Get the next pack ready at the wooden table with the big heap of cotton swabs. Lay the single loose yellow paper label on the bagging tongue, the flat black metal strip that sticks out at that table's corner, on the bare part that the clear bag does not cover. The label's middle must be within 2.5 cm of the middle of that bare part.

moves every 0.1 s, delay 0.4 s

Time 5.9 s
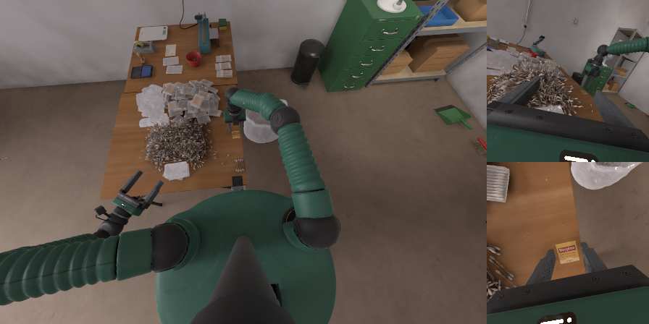C569 R487708380500600500599500515053e532606324 L400668297542507591590487459110e379586223

R501505499
R501503499
hold
hold
R501503499500500500497
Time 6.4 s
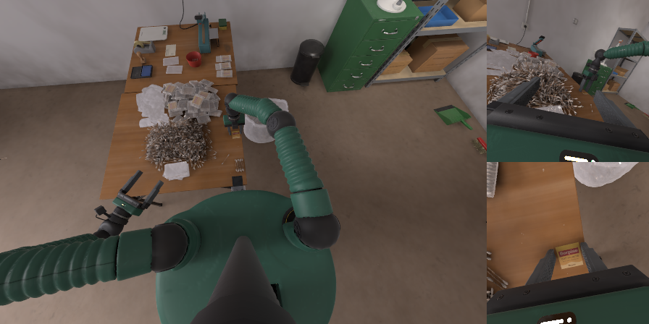C569 R487714380500600500599500515053e530612324 L400668297542507591590487459110e379586223

hold
R501503499500500500497
hold
R501503499500500499497
hold
R502503499500500500497
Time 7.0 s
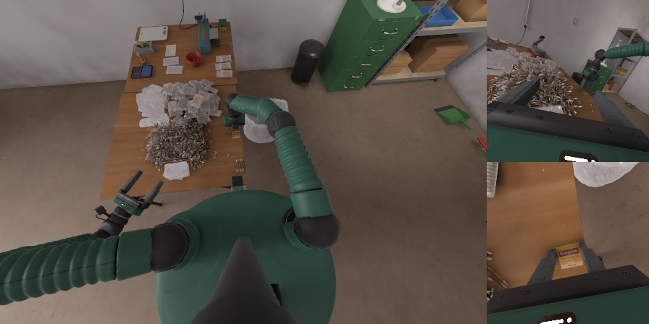C569 R487714380500600500599500514049e530612325 L400668297542507591590487459110e379586223

hold
hold
hold
R502503499500500499497
hold
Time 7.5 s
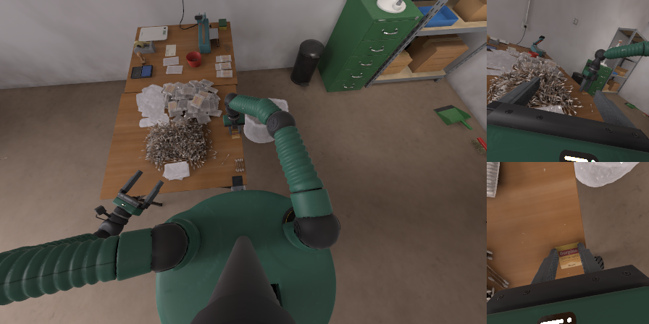C569 R486714380500600500599500514040e530612325 L400668297542507591590487459110e379586224

hold
R502497499500500500516
R502492499
R501491500
hold
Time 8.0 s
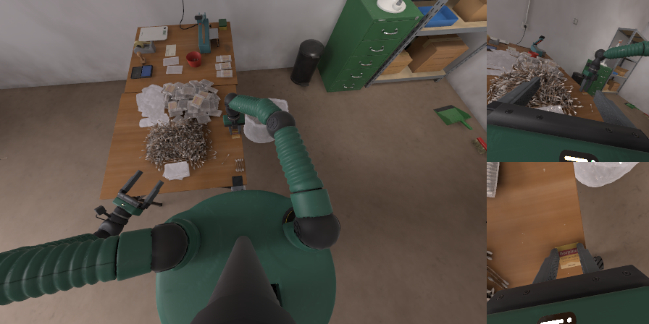C569 R486714380500600500599500514037e530612325 L400668297542507591590487459110e379586224

hold
hold
R501500500
R501502500
R500504500
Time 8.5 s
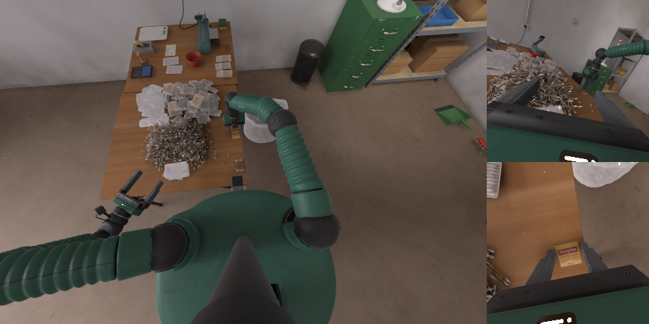C569 R487712379500600500599500514053e531610324 L400668297542507591590487459110e379586223

R500506499
hold
hold
hold
R501501499500500500497
hold
